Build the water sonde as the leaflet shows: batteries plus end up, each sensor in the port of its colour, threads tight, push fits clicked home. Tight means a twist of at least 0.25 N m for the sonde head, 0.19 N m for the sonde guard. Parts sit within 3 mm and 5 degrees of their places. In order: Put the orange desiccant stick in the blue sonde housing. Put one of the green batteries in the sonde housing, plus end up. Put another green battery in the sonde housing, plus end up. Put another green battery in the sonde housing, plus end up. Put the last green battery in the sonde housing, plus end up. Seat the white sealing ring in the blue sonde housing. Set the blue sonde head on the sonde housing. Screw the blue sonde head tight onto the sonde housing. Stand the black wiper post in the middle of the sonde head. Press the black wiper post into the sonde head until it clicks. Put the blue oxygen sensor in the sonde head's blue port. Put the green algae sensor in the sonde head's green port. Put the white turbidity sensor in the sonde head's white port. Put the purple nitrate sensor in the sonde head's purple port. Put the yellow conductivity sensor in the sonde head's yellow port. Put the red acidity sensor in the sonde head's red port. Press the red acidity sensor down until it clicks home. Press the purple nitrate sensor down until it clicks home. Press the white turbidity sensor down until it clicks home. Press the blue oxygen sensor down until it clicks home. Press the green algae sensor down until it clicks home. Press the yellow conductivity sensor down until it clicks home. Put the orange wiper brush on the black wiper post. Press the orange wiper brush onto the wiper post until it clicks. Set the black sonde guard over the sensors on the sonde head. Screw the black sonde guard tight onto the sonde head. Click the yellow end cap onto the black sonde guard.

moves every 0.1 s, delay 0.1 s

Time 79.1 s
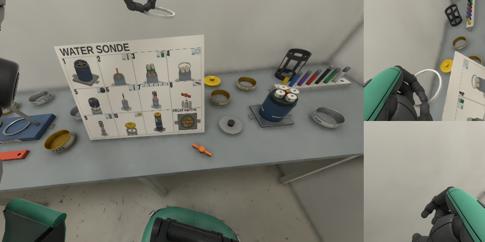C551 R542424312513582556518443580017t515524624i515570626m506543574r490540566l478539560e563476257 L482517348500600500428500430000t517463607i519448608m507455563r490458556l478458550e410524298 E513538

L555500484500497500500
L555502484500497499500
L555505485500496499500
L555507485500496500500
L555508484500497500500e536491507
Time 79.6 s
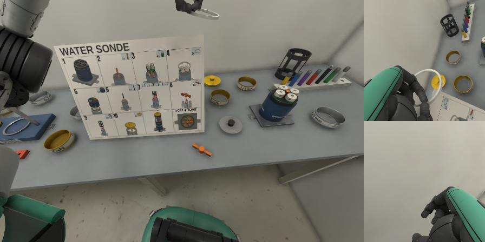C551 R542424312513582556518443580017t515524624i515570626m506543574r490540566l478539560e563476257 L510518340500600500433500426000t517463607i519448608m507455563r490458556l478458550e427520304 E513538

L555510484501497500500
L554513485501497499500
L553515485500496499500
L552517485500497500500
L552519485500497500500
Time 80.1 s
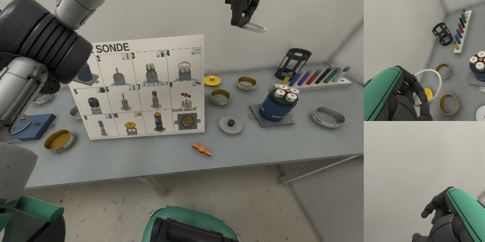C551 R542424312513582556518443580017t515524624i515570626m506543574r490540566l478539560e563476257 L537525332500600500437499422000t517463607i519448608m507455563r490458556l478458550e447518306 E513538

L552522485501497499500
L550526486501497499500e538501494
L548528486501497500500
L545531487500497500500
L542536488500497499500e530502491
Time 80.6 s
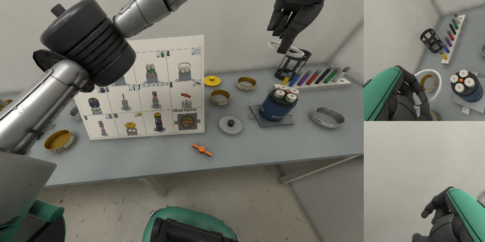C551 R542424312513582556518443580017t515524624i515570626m506543574r490540566l478539560e563477257 L560537325499600500441500419000t517463607i519448608m507455563r490458556l478458550e463519303 E513538

L535541490e521492491
L527543493501498499500e515490492
R499499499501500500500 L516538496e509498496
L507533498e504510501
L501519500e500508502
